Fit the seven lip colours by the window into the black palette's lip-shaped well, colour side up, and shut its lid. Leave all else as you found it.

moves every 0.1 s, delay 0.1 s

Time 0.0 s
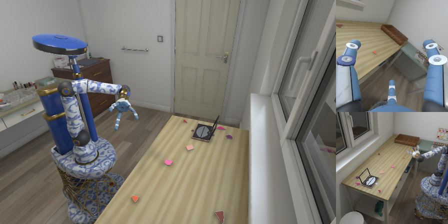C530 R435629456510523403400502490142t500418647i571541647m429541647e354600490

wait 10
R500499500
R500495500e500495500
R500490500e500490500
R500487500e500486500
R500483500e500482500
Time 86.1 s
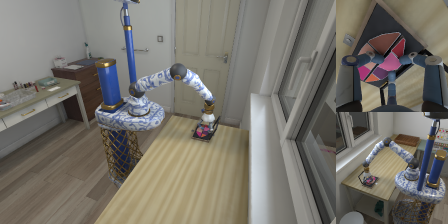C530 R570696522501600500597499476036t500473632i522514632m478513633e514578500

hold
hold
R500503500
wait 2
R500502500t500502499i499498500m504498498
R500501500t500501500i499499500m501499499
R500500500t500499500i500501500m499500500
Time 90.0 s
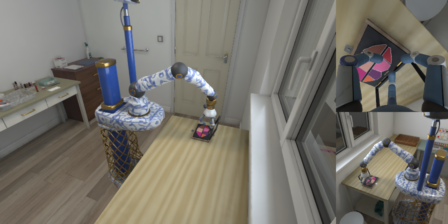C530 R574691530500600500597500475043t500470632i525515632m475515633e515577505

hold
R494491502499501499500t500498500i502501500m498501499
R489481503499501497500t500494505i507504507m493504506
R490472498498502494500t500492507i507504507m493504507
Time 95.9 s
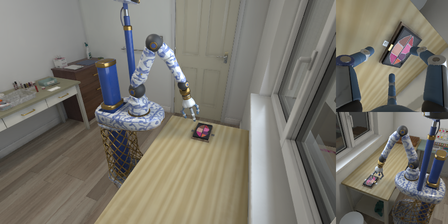C530 R541667528529596497589472464090t500447647i546526647m454526647e475540518

R498495500501500500500
R500499500501500500500
R500500500
hold
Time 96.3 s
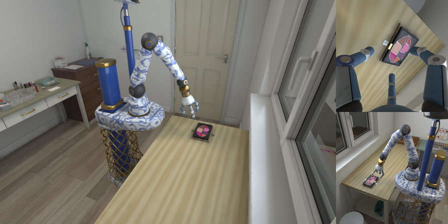C530 R540664528529596499589472464090t500447647i546526647m454526647e473540517

hold
hold
hold
hold
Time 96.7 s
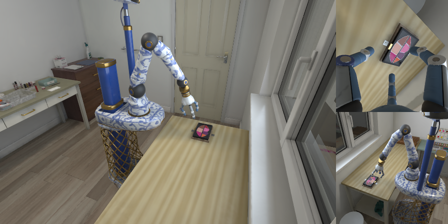C530 R540664528529596499589472464090t500447647i546526647m454526647e473540517

hold
hold
hold
hold
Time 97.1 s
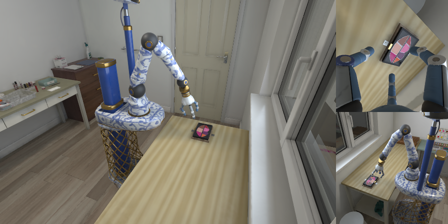C530 R540664528529596499589472464090t500447647i546526647m454526647e474540517

done
